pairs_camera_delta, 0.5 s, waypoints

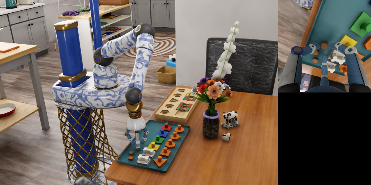R -7 243 1491, 7 91 41, 90 12 -42, 34, tips 0 -25 146, 21 13 146, -22 12 146. Base. Camera 1604, -6 -91 -41

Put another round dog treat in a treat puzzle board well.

position x=+2 y=+23 z=+10 grip=-13 thumb thumb_x=+0 thumb_y=+7 thumb_z=+0 index index_x=-5 index_y=-4 index_z=+0 middle middle_x=+7 middle_y=-3 middle_z=+0 | base forward=+0 left=+0 turn_left=+0.0
